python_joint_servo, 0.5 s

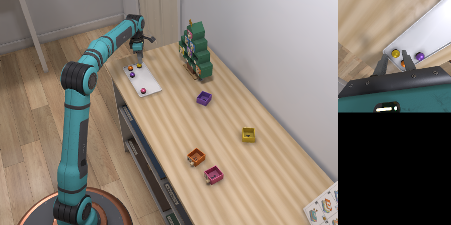R joints -29 23 80 -3 76 -106, 790 391 63, 4 -4 -100, -70 -72 0, 40. Base. Camera -168 -968 1322, 45 54 -71, 75 -67 -3
arm.servo_j([-0.507, 0.403, 1.391, -0.053, 1.326, -1.851])
arm.gripper.move(0.040)
base.move(0.000, 0.000, 0.000)

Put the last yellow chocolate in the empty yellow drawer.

arm.servo_j([-0.508, 0.402, 1.395, -0.005, 1.339, -1.833])
